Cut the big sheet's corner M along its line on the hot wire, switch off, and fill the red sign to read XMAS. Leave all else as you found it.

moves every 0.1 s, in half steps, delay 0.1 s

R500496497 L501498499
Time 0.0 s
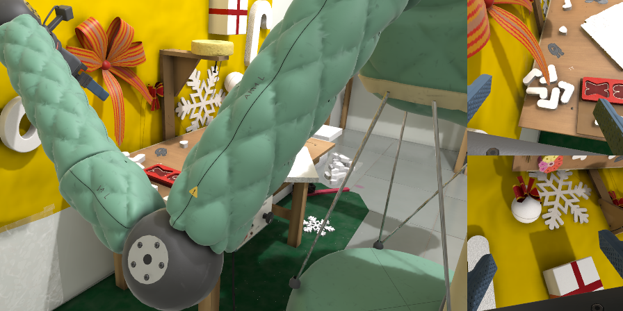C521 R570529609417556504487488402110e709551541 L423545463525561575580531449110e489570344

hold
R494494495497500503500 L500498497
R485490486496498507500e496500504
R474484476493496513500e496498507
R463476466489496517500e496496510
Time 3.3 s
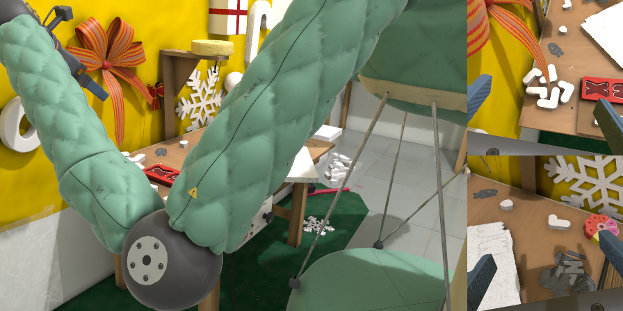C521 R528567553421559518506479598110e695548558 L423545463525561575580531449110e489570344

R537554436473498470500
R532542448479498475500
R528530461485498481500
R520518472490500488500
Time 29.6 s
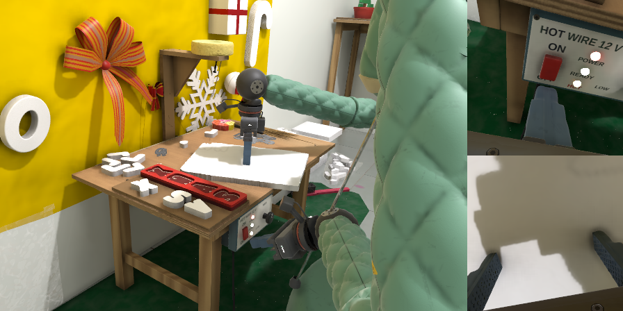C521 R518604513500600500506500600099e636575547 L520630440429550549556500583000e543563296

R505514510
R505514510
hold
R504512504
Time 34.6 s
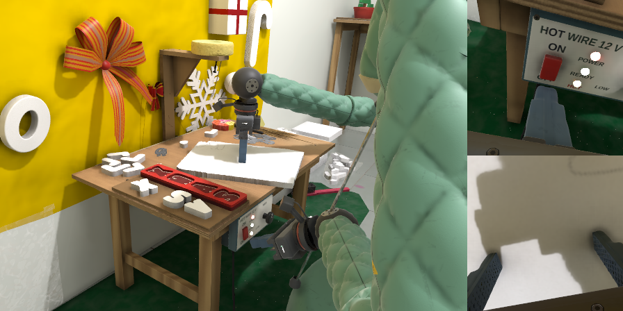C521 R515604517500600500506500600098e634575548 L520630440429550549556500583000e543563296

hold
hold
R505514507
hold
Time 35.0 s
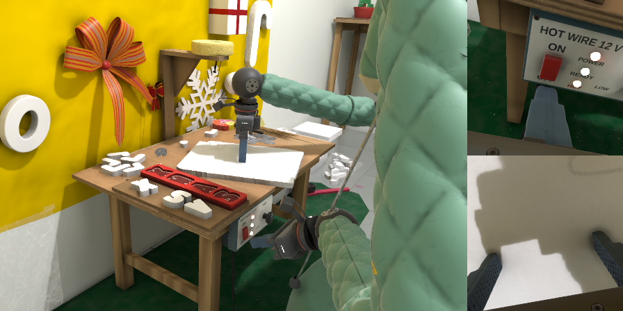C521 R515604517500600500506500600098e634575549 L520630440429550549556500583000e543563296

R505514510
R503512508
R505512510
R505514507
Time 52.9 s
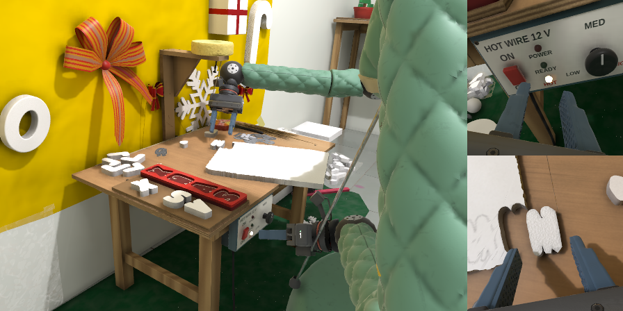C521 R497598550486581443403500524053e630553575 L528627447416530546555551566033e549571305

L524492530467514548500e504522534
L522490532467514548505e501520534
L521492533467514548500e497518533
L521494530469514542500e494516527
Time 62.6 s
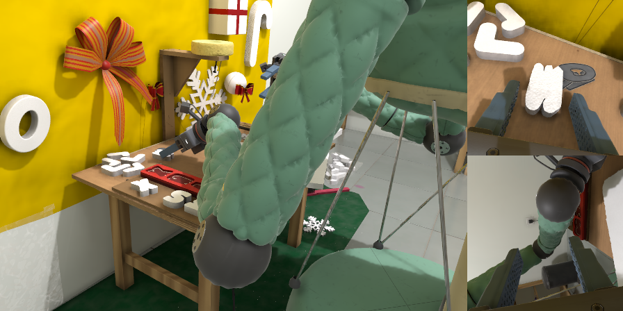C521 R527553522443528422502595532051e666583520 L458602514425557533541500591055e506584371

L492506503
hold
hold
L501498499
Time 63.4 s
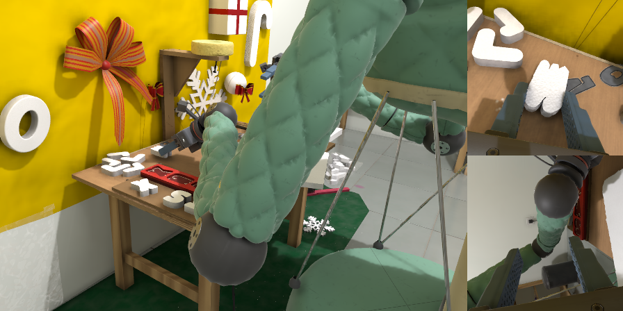C521 R527553522443527422502595532051e666583520 L457600514425557533541501591038e505583371

L507432495496532543500e444468454
L508438497495536547500e443464450
L511438497495538547500e440458447
L514444497495538547500e440456447
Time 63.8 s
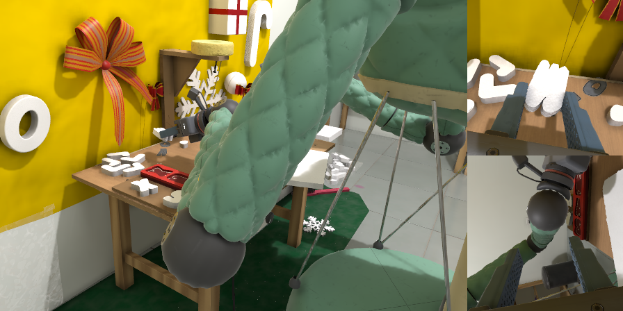C521 R527553522443528422502595532051e666583520 L459587513420537548556517581038e495578362

L514442497496540548500
L515446495498540547500
L520446494499542548500
L524446492499542548500
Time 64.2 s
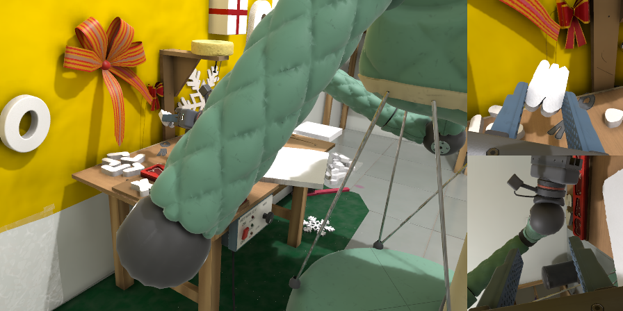C521 R527553522443528422502595532051e666583520 L462576513428514568566540563038e483568352

L526450489500542547500
L528450488503542547500e453444454
L528452488505540545500e457446458
L531456485507542545500e462448462
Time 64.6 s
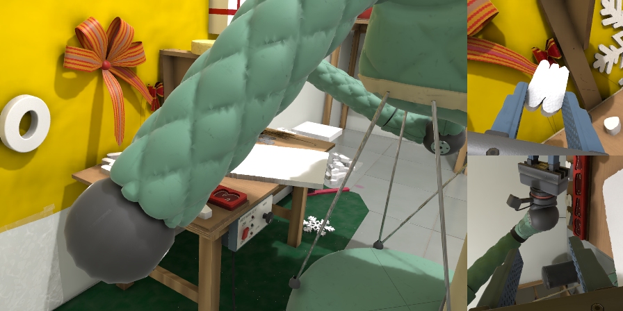C521 R527553522443528422502595532051e666583520 L467566511449493586564563543038e474557341

L535458483507542545500e460446466
L537462480507544545500e449436475
L539464479509544544500e437422488
R498498496 L542470476510544542500e425410502
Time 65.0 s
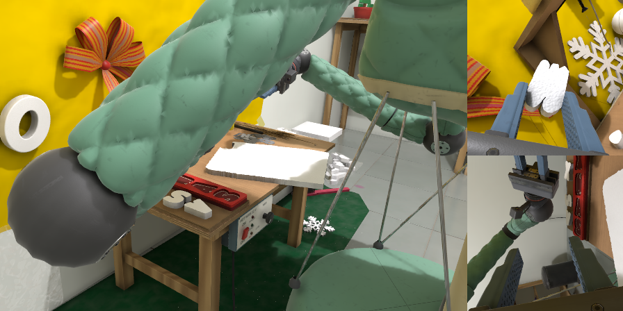C521 R527553522443528422502595532051e666583520 L474557508481478596552581529038e465546333

R488494483 L544472473512546541500e418400515
R478492468 L545476468513546539500e422402523
R468488455 L547478467514548540500
R464488448 L548484466514548540500
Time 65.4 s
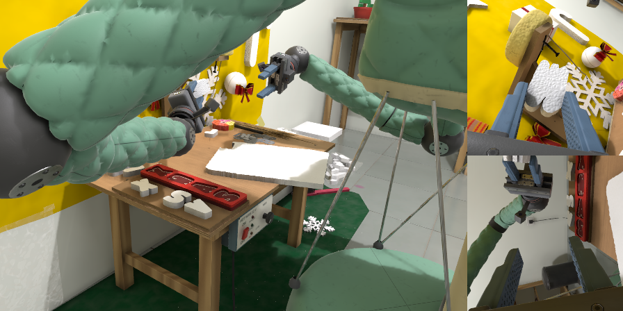C521 R524552519443528422502595532051e664584520 L482553502518471594534591522038e450527334

R461486445 L550488464516548539500
R463486446 L549492461517548538500
R463484446e455514481 L548496460517548538500
R463486449e454514476 L547498461517548535500
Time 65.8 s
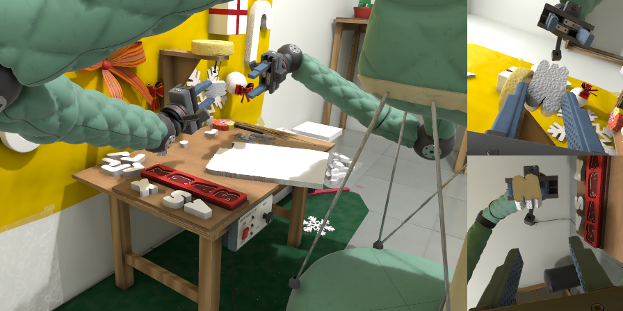C521 R516550508443528422502595532051e657586517 L492551495555472579515596524038e440512340

R467488456 L538500467515540528500
R475490466 L530498476511530521500
R488494481 L518498487506516511500
R497496492
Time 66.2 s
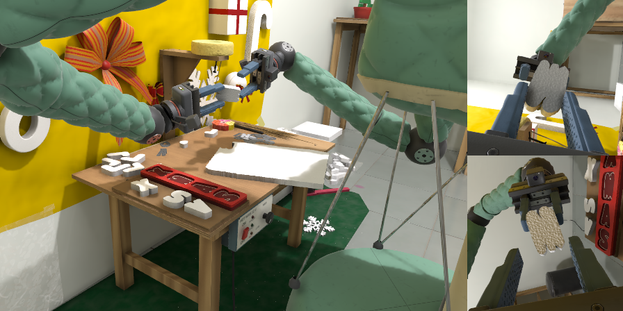C521 R509548498443528422502595532051e649589513 L499552488578479558503595531038e434504347

hold
hold
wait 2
R504498501 L503496503
R504500501
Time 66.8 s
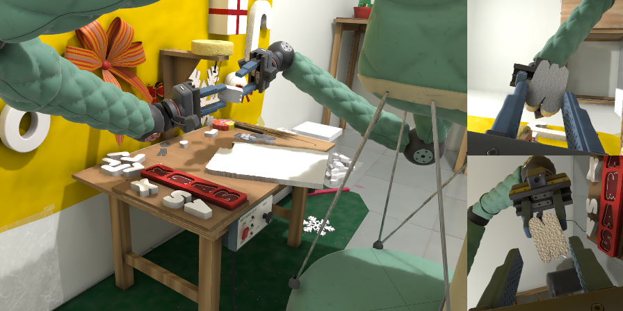C521 R508548497443528422502595532051e649589513 L500552487580479556502595532038e434503348

hold
R501498501
hold
hold
R500502494499486504500
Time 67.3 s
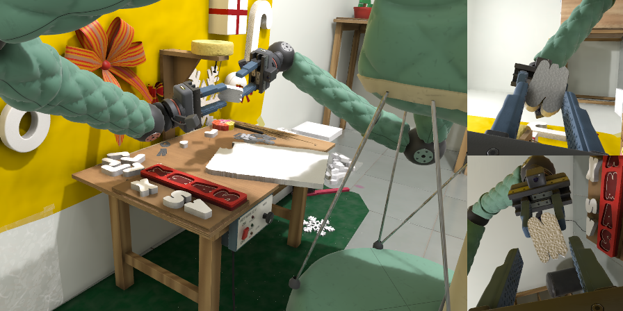C521 R509548497443528422502595532051e649589513 L500551487580479556502595532038e434503348

R495506490498470509500
R490510488496462510500
R488510486496464510497e440498526
R491508478497474506500e452500510 L503496500
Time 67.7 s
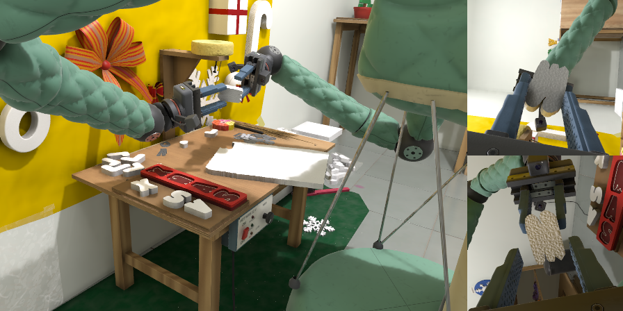C521 R507550495459523412491595529051e643588518 L500552487580479556502595532038e434503348

R493504475500486503495
R495502476
R497502483500498500489
R498500490
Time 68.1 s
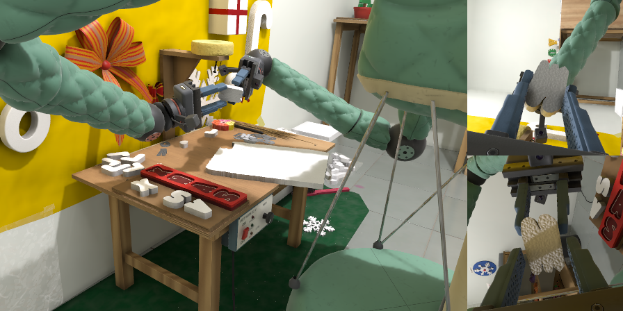C521 R505551491467522408486595528038e637588518 L500551487580480556502595532038e434503348

hold
hold
hold
R501498499500500500507
hold
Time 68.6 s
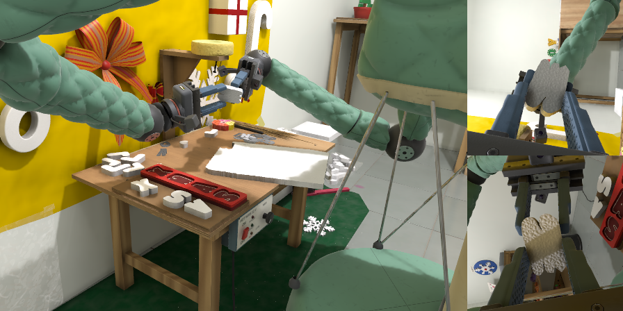C521 R505552490467522408486595527036e637588518 L500552487580480556502595532038e434503348

hold
hold
R500498500500504503500
R499498499502508504500
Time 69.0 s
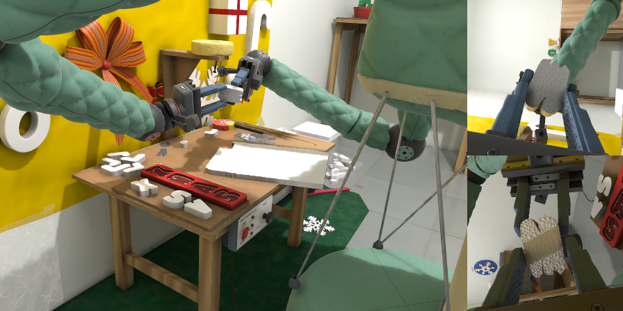C521 R505552490467522408486595527043e637588518 L500551487580479556502595532038e434503348

hold
R500498500
R501498501499502501500
R501498501499502501490
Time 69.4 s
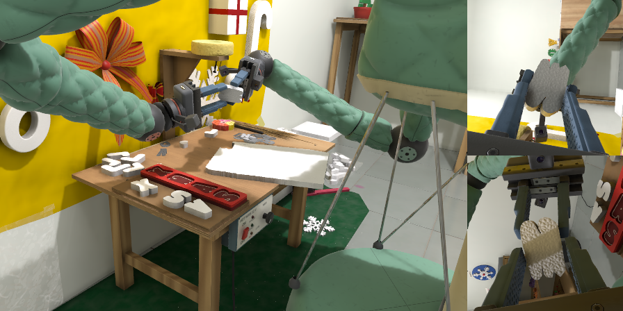C521 R504552490464522409486595529043e638589516 L500551487580479556502595532038e434503348

R503498500500500500500
hold
hold
hold
hold
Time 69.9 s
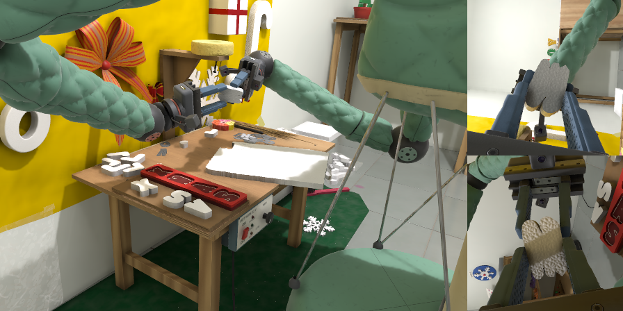C521 R505552490463521409486595528037e638589516 L500552487580480556502595532038e434503348

L503496500500500500516
hold
hold
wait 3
L490498493
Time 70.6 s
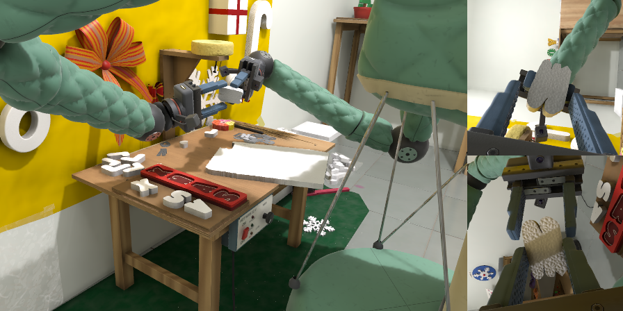C521 R505552490463522410486595528037e638589516 L500551487580480556502595532054e434503348

L469500480
R496500496503504503500 L450500459
R488504486512512505500 L438498443499498501500
R479510478522520509500 L432492426499494504497
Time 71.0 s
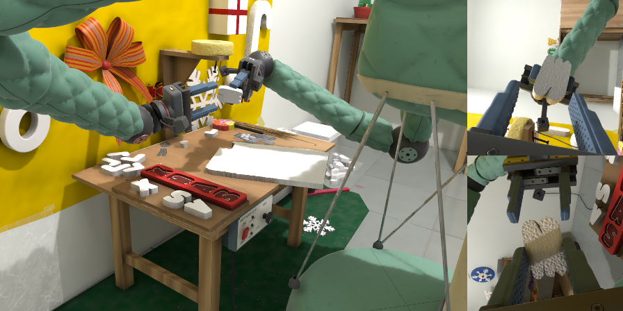C521 R504552489461523411485594530037e638589516 L493552482580480556502595532054e434501344

R472516471530528512500 L429484412499490504500
R469520469534532513500e511510459 L428480401496488504500e524446403
R469520471539532511500e508510456 L428480401496486504500e530444405
R471520476540532507500e501510457 L425482401496486504495
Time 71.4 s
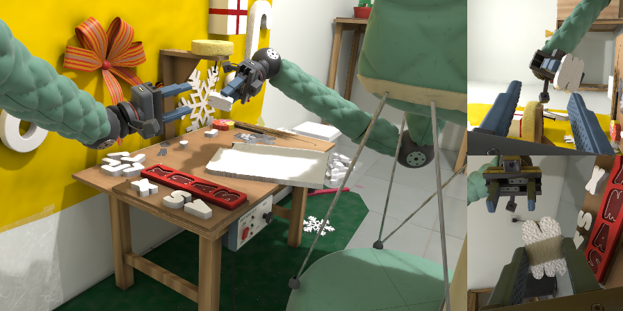C521 R498556483443536426486584552037e641590510 L478549463576484563496596529051e439492325

R471520479541532503500e491510459 L427482400496488504500
R471522481542532498500e481510458 L428480401495488506500
R471524481544532494500e473510453 L427480400495486506500
R474524481542530490500e461508451 L428482401496486504495
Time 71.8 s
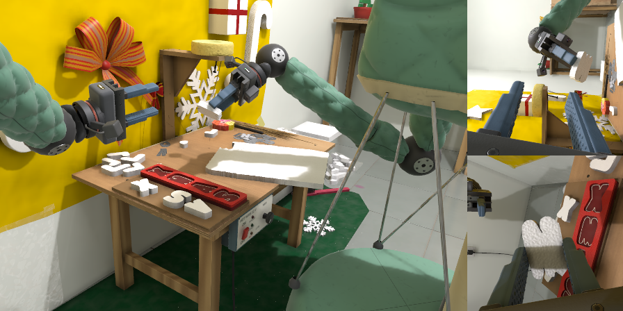C521 R491561479429554454500565576037e641592502 L463546442570489570490596525046e447481306

R475526483539528484500e450508451 L433482405496488504500
R474528484539528479500e437506450 L439482416496490504500
R475530483537528474500 L454484435497492503500
R475532483533526470500 L472490463
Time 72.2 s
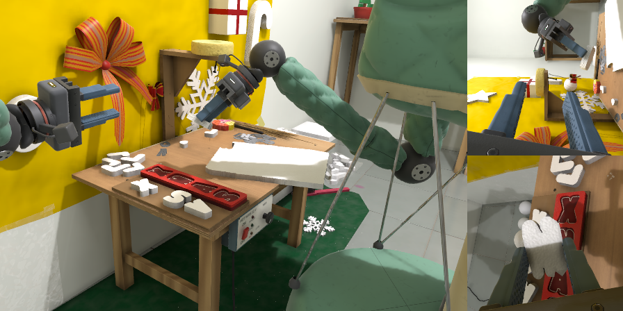C521 R486567475431571486523540589037e632594491 L449543423564493576485597521041e457472291

R475536483530524465500
R477544481523524461500
R478550480517524458500
R479560478510522460500 L503496500
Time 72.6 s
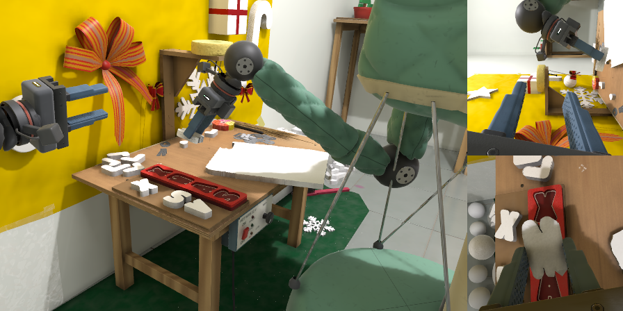C521 R481576471451586511545514588037e616594483 L447542420563493577485597521041e460470289

R479572478503518465500
R484574482500512476500
R490562490500504489500
R496544496
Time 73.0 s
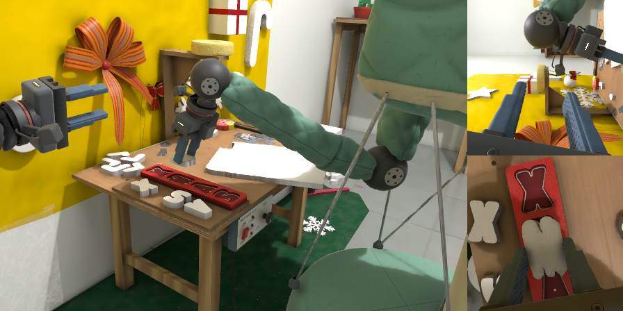C521 R476591466473594519556500583037e604592474 L447542420563493577485597521041e460470289

R500526500
R500514500
R500508500
R503504500
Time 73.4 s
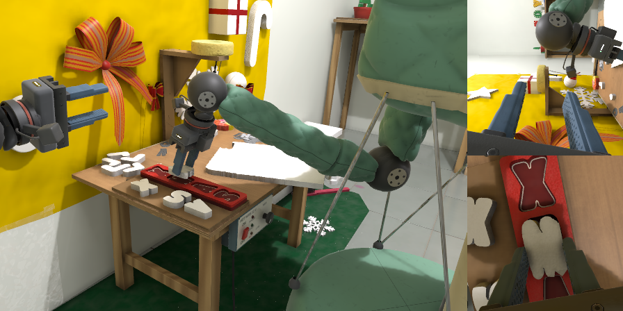C521 R476596466473594519556500583037e606592474 L447542420563493577485597521041e460470289

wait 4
R500496500
hold
R500496500
hold
hold
R499500501499502501500
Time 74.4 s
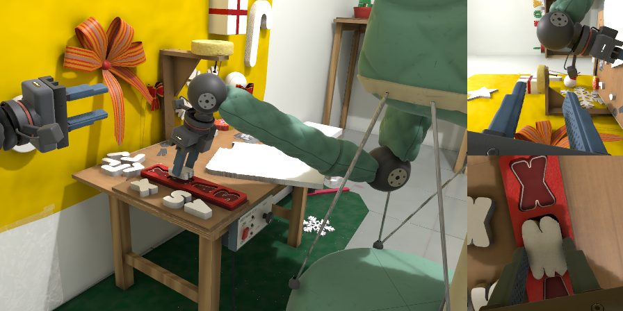C521 R476597466472594518556500583037e606592474 L447542420563493577485597521041e460470289

R497504500
R497508500
R500510500
R501508501
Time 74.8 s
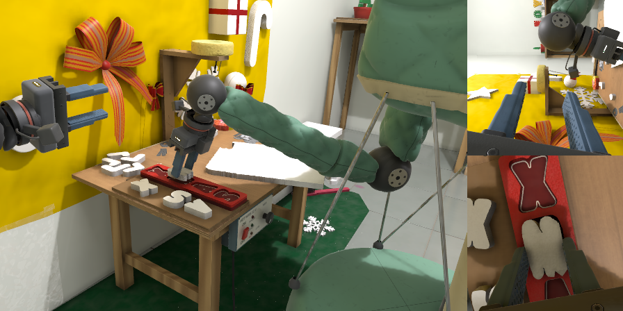C521 R475598466472594518556501583037e606592473 L447542420563493577485597521041e460470289

R501506501
R500506500e497500506
R501506499e497500506
hold
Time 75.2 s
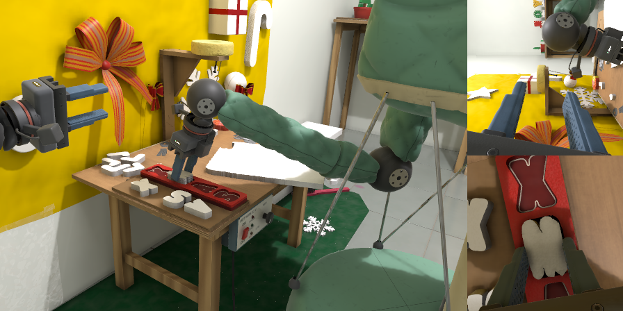C521 R475600466472594518556501583037e607592474 L447542420563493577485597521041e460470289

hold
R501498501
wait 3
R501496499500500500510
R501496499500500500509
